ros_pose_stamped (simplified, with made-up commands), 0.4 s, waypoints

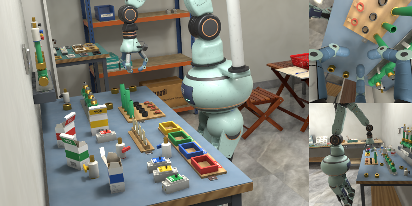R 349 21 159, 1 0 -100, 100 1 1, 36, tips 0 -32 135, 20 12 132, -20 12 133. Base. Camera 714 1767 574, -24 -92 -30, -96 27 -8
pose: {position: {x: 0.3492, y: 0.0206, z: 0.1591}, orientation: {x: 0.703, y: 0.711, z: 0.002, w: 0.003}}
gripper: {position: 0.0362}
thumb: {thumb_x: 0.0000, thumb_y: -0.0317, thumb_z: 0.1351}
index: {index_x: 0.0204, index_y: 0.0118, index_z: 0.1324}
middle: {middle_x: -0.0201, middle_y: 0.0115, middle_z: 0.1326}
base: {forward: 0.0000, left: 0.0000, turn_left: 0.000}

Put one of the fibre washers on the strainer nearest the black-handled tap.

pose: {position: {x: 0.3127, y: 0.0496, z: 0.1437}, orientation: {x: 0.703, y: 0.711, z: 0.002, w: 0.001}}
gripper: {position: 0.0336}
thumb: {thumb_x: 0.0000, thumb_y: -0.0247, thumb_z: 0.1321}
index: {index_x: 0.0214, index_y: 0.0124, index_z: 0.1332}
middle: {middle_x: -0.0213, middle_y: 0.0119, middle_z: 0.1329}
